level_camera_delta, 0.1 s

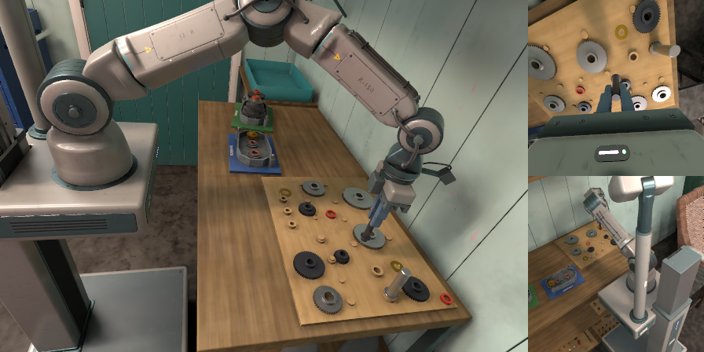R 316 426 467, 1 100 0, -9 0 -100, 14. Base. Camera 1341, 9 59 80, 99 -15 0

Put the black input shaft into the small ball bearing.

R472497546500490501486 B500500500
